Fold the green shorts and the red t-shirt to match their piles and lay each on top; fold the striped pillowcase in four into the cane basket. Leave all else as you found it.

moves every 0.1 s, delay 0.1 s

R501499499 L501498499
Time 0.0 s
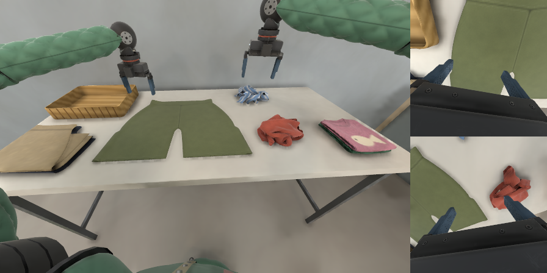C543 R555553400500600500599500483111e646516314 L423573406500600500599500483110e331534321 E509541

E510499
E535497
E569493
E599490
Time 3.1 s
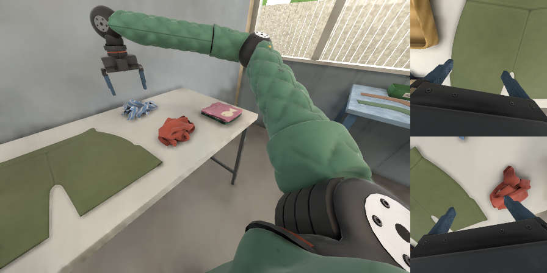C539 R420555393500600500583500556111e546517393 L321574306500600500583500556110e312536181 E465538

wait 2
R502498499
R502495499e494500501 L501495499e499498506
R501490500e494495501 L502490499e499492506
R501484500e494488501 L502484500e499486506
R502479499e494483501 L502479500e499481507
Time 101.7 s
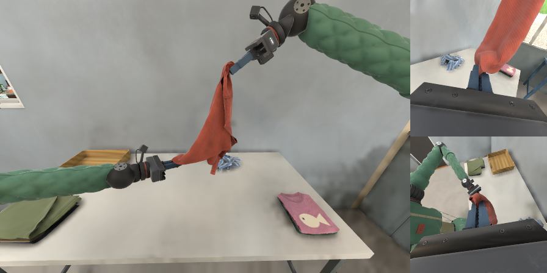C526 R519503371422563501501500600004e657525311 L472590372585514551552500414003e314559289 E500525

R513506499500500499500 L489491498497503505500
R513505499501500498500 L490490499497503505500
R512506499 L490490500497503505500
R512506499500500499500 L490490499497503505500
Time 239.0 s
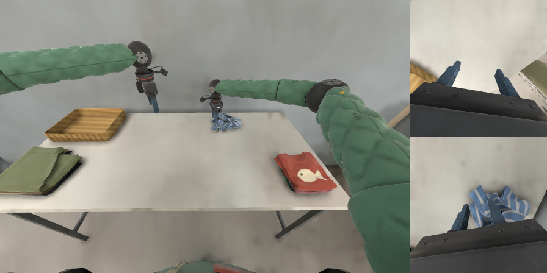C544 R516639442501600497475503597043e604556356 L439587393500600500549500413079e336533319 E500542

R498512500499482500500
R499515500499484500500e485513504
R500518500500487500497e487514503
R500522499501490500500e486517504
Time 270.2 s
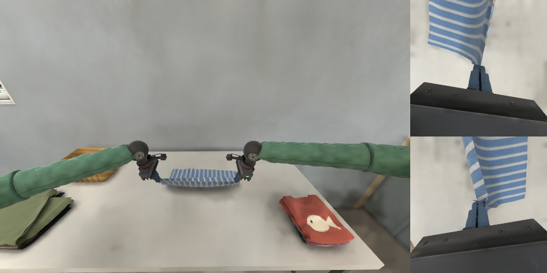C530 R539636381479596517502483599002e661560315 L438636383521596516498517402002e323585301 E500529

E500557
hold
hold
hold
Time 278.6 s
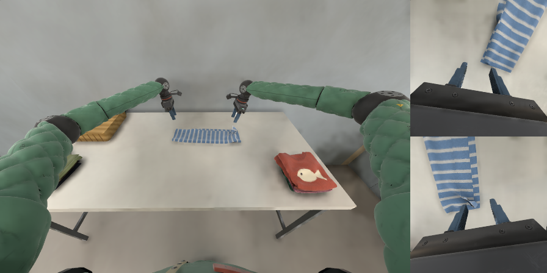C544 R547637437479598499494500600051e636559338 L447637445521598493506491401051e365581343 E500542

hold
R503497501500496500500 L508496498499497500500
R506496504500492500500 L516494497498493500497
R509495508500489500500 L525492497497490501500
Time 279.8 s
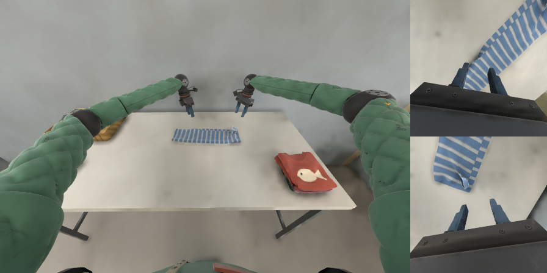C544 R559633447482597487443500582051e629560342 L481631441521597488553478418044e383581353 E500542

R508498502500482500500 L538498494494484501500
R506496501500482500500 L539497494494483499500
R506499499500483500500 L538500493494484498497
R504498500500483500500 L538500493494484497497
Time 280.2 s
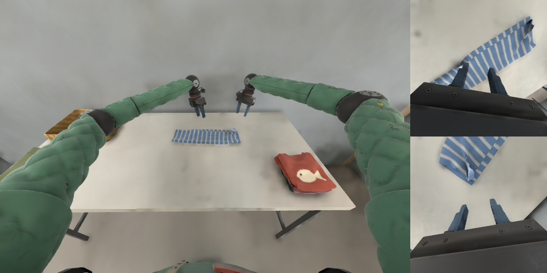C544 R561634447485597483426500567051e627561343 L495632439524596486569473433044e391582356 E500542

R504498499500483500500 L540501494494484496500e531510508
R504500499500484500500e483504509 L539504494494483495500e529511507
R505501499500484500500 L539504493493483495500
R503499499500484500500 L539505493493484496500
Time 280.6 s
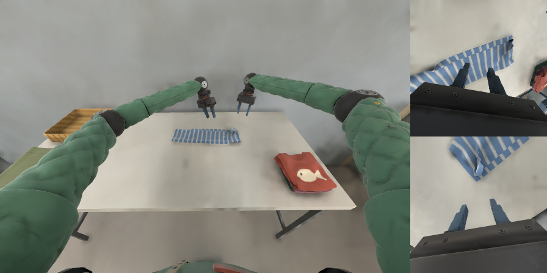C544 R564634447489597479412500547051e625561344 L512633436533593483581463454041e400585358 E500542

R503502498500484500500 L538507493494484496500
R503502498500484500500 L538508493494484496500
R503503499500483500500 L538510493494483495500e528516502
R502502499500485499500 L534509494494485496500e526513501
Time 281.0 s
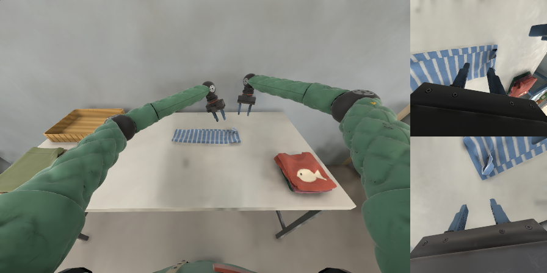C544 R565635447494597477403499525051e624561345 L528637433541589483587456477041e409591358 E500542

R501502499500487499500 L530508495495487496500e525512501
R499501499500490500500 L523506495497490497500
R499501499500493500500 L515504496498493498500
L507501498499496499500
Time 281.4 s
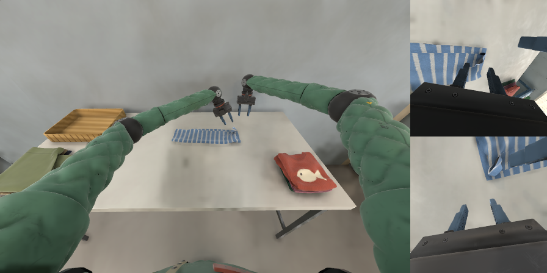C544 R566637447498597476400500507051e622561346 L540641432548586485587451496041e415595358 E500542

R499498498500499500500
hold
hold
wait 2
R499498499 L498498499
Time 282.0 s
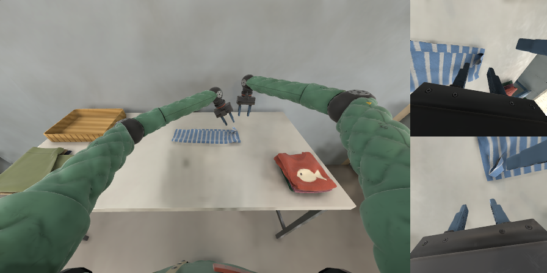C544 R566637447498597476400500506051e622562347 L541641432549586485587451498041e416596358 E500542

hold
L498498499
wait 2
R499498499
L500500499
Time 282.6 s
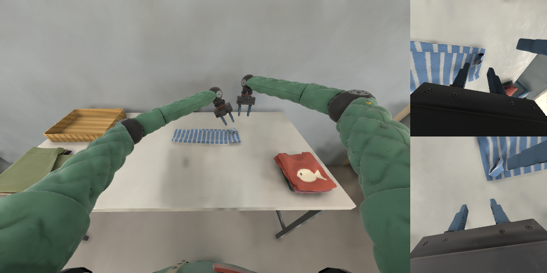C544 R566637447498597476400500506051e622562347 L541641432549586485587451498041e416596358 E500542

L503503498
L506508498
L509513497
R499498499 L510517497
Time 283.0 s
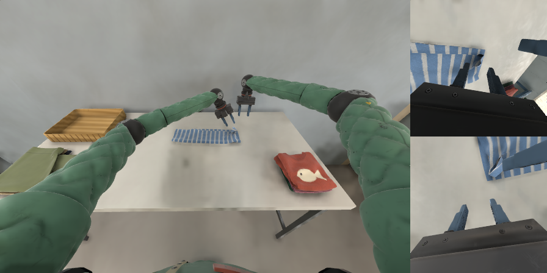C544 R566637447498597476400500506051e622562347 L543644431549586485587451498041e417597358 E500542

L511518497
L509515497
L506510497
L502505498
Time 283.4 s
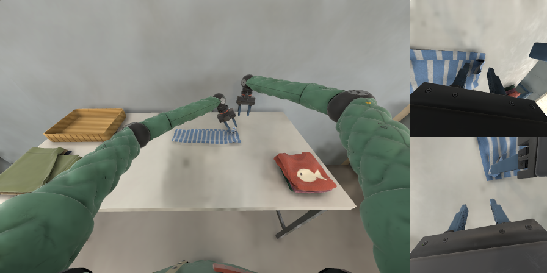C544 R566637447498597476400500506051e621562347 L547651430549586485587450498041e422600357 E500542

hold
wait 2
L500498499500500500490
hold
hold
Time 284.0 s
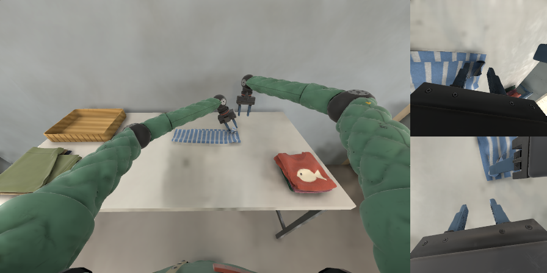C544 R566637448498597476400500506051e621562347 L548652430549586485587451498041e422601357 E500542

hold
L499498499500500500492
hold
hold
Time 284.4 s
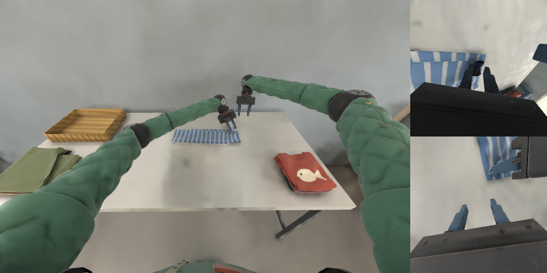C544 R566637447498597476400500506051e621562347 L548652430549586485587451498023e423601357 E500542

hold
L499498499500500499491
hold
hold
hold
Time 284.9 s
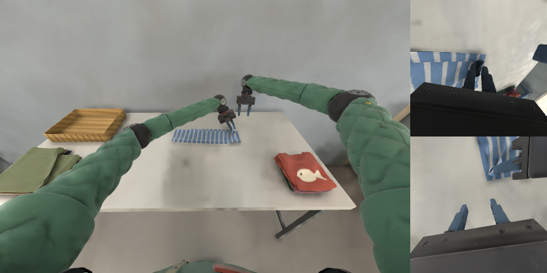C544 R566637447498597476400500506051e621562347 L548652430549586485587450498014e422602357 E500542

L499499499500500500493
L499499499500500500493
L499498499500500500495
hold
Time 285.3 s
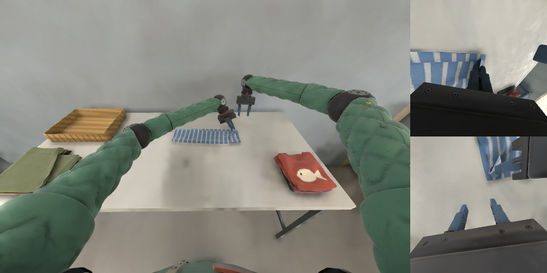C544 R566637447498597476400500506051e621562347 L548652430549586485587450498004e423602357 E500542

hold
hold
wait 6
L498492497502500502500
L497485496503499504500
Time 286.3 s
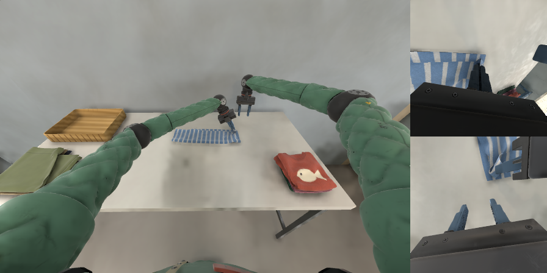C544 R566637447498597476400500506051e621562347 L548652430549586485587450498002e423602357 E500542

R498498498 L497478494504498506500e501483505
R498499497501500500500 L496475491505497507500e500480507
R497500497 L495472488507497508500e498478507
R497501497501500500500 L495473485507497509500
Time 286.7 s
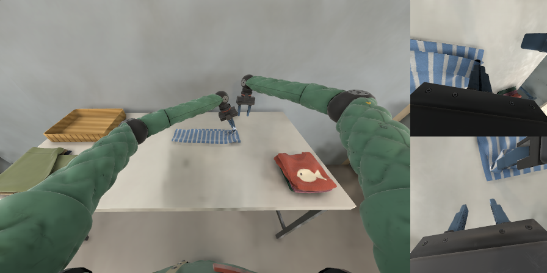C544 R565637447498597476400500506051e622562346 L547645428543590491590457498002e419595359 E500542

R496501496501500500500 L495476483506498509500
R496501495 L496479480505498508500
R494502494501500499500 L496480476506498508500
R492502492501500499497e492504503 L495482473506499508500
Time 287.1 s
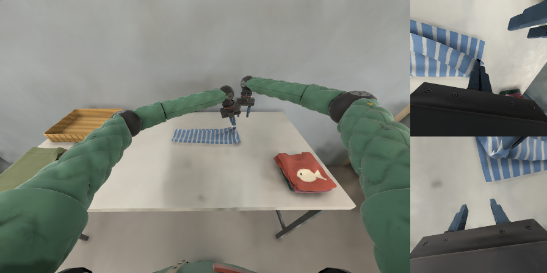C544 R564638446498597477400499506051e623562346 L545635422532595502595468498002e415586361 E500542

R492503490501500500500e493505504 L495484470505499508500
R491503489e494506503 L495487469505499507500e498487502
R491505489501500500500 L495492468505499508500
R491505489 L495494470506499508500
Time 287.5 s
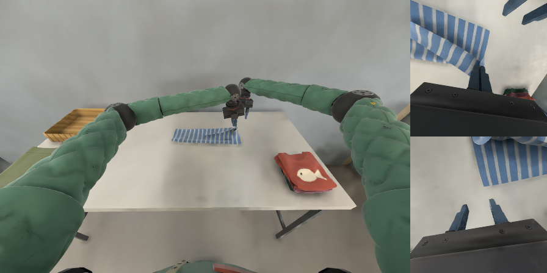C544 R561640443499598479400500506048e624561345 L543629410521597510598479497002e412579362 E500542

R491507488502500500500 L495499468505499509500
R491507487502500500497 L495499470505499509500
R491507487502500500500 L495501472505500509500
R491507488 L496502476504500508500e508495502
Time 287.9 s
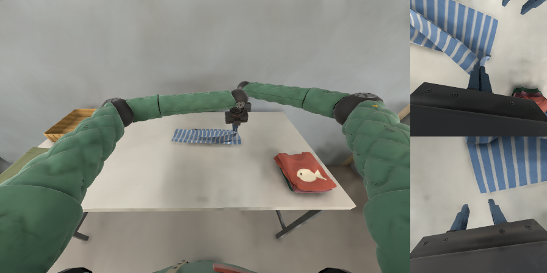C544 R558644438499598481400500506045e627563344 L541629398509598519600491498002e412574363 E500542

R492506490501500500500 L496502480503500506500e508496502
R495504493 L497501487502499504500e505499501
L498501492e506501501
R498499498 L499499497500500501500e503503500
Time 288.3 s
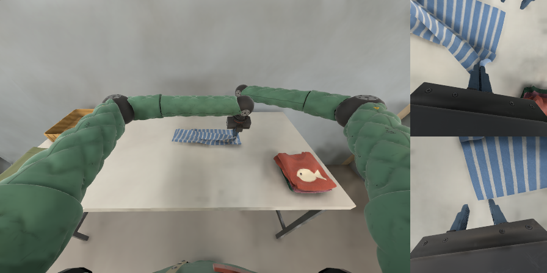C544 R555647435499598483400500506045e628564343 L540630390501597524600500498002e414572363 E500542

R499498499 Le503504500
hold
hold
hold
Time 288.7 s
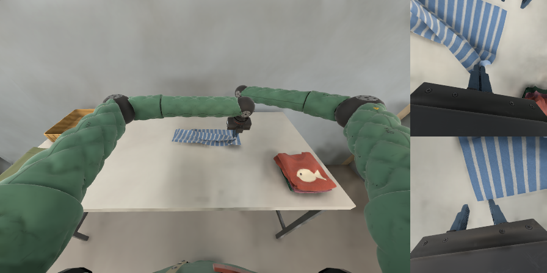C544 R555647435499598482400500506045e628565343 L540631390500597524600500498002e414572363 E500542

hold
R498503497500500500497
R497508495500500500495
R495514494
R495516494
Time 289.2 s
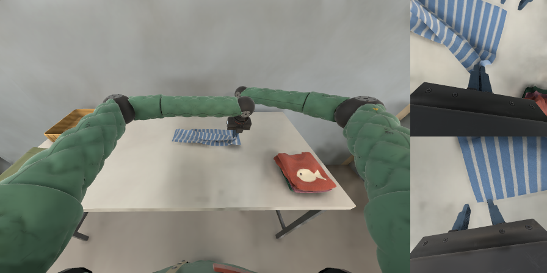C544 R554649434499598482400500506040e628566343 L540631390500597524600500498002e414572363 E500542

R496516494
R497513495e490510505
R498511497
R498508498
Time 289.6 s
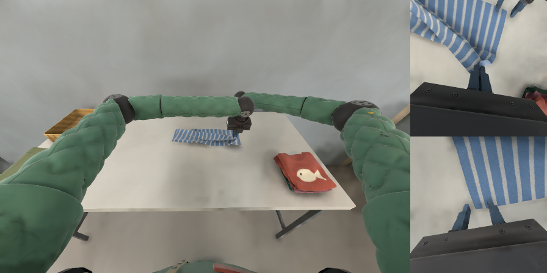C544 R553657432499598482400500506040e627569343 L540630390500597524600500498002e414571363 E500542

R498504498
R499501498
hold
hold
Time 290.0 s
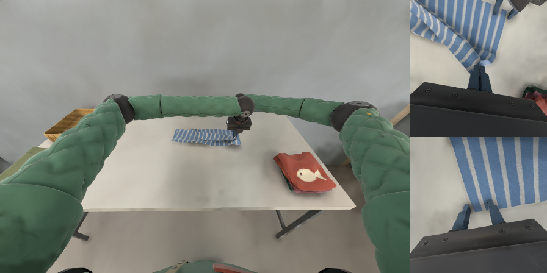C544 R552659432499598482400500506040e627570343 L540630390500597524600500498002e414571363 E500542

R499500499500500500497
hold
hold
hold
hold
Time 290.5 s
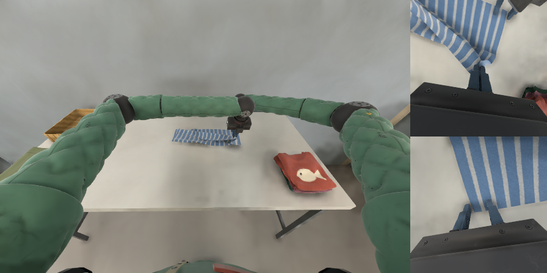C544 R552659432498598483400499506037e627570343 L540630390500597524600500498002e414572364 E500542

R499499499500500499496
hold
R500500499500500499494
hold
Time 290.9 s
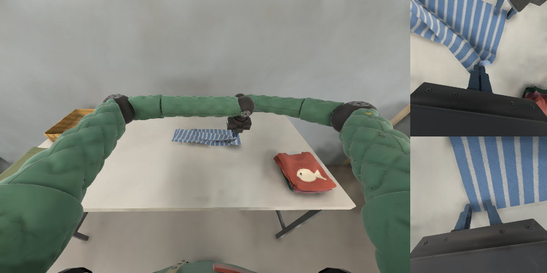C544 R552659432499598483400500506027e627570343 L540630390500597524600500498002e414572364 E500542

hold
hold
R499500499500500500494
hold
hold
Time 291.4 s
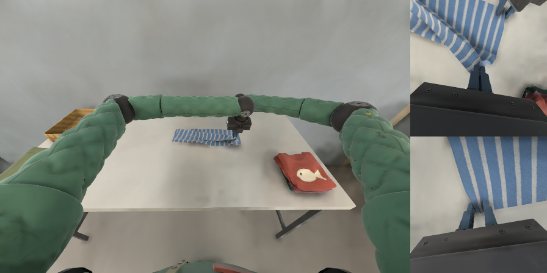C544 R552659432498598483400499506021e627570343 L540630390500597524600500498002e414571364 E500542

hold
R500500498500500499495
hold
hold
R500500499500500500500
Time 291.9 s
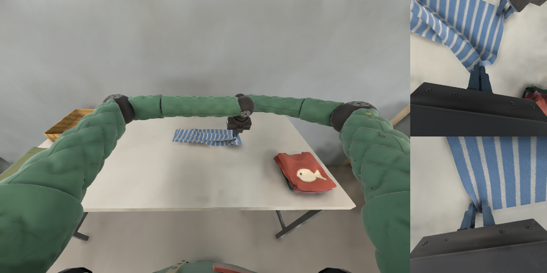C544 R552659432499598483400500506017e627570343 L540630390500597524600500498002e414571364 E500542

R500500499500500500494
hold
hold
hold
R499500499500500500495
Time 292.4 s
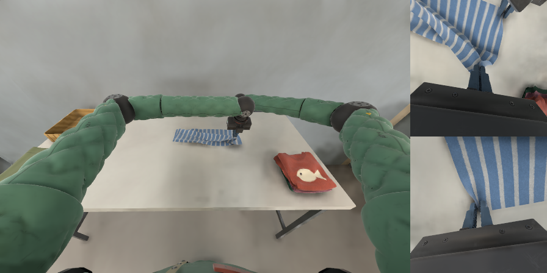C544 R552659432499598483400499506011e627570343 L540630390500597524600500498002e414571364 E500542

R499500499500500500495
hold
hold
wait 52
R499492498 L499496494501500500500
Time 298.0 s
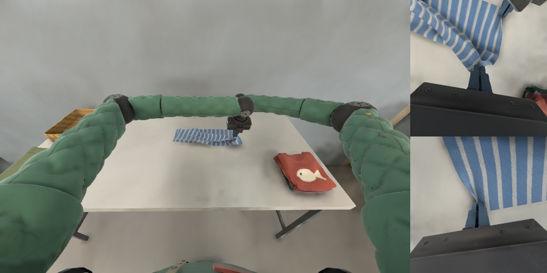C544 R552659432498598483400499506003e627570343 L540630390500597524600500498002e414571364 E500542

R499484498 L499493488
R498472499e495491504 L498488482501500500500
R497465499500499499500e494487505 L498485479501500500500
R496460499e493486505 L498483478502500500500
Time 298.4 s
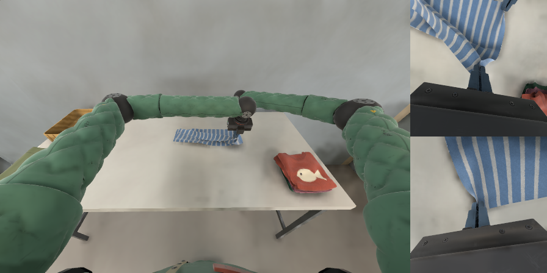C544 R552651432499598483400499505003e628567342 L539627385500597525600500498002e413571363 E500542

R496459499500499500500e494488505 L498482478502500500500
R494457499e494486504 L498478479502500500500e501490501
R493460498500499500500e493487505 L496480480
R490458500501499500500 L495475483502500500500
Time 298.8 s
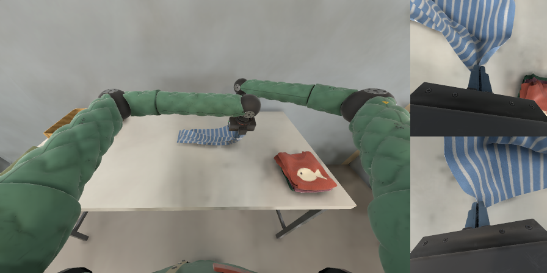C544 R550635432499598483400500504003e629559343 L539619376501596528600500498002e413567364 E500542

R487460499 L492477482
R484457499 L491472483502500500500e494485499
R482459498501500500500 L488473484
R480459498 L487472485502500501500
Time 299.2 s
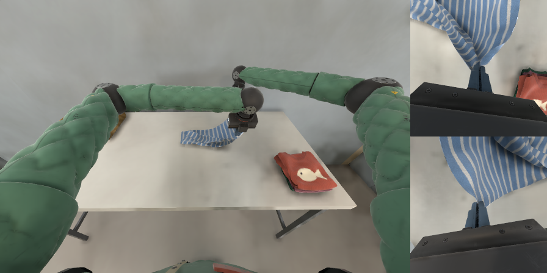C544 R545619432499599484400500503003e627552343 L536610369501595531600500498002e410562364 E500542

R479463497501499499500 L486474486
R478461499 L486471489502500500500
R477461499501499500500 L484471489502500500500
R478464498 L483471490
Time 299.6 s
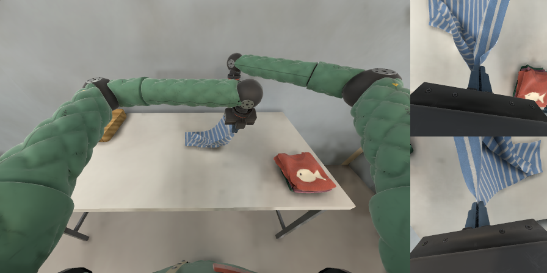C544 R537603432500599485400500503003e623545346 L530600365501594533600500498002e406556363 E500542

R477464498e478487509 L483471492501500500500e485485496
R477465498501500500500e477484509 L483472493501500500500
R475465498 L481470493
R474466498501500500500 L478470493
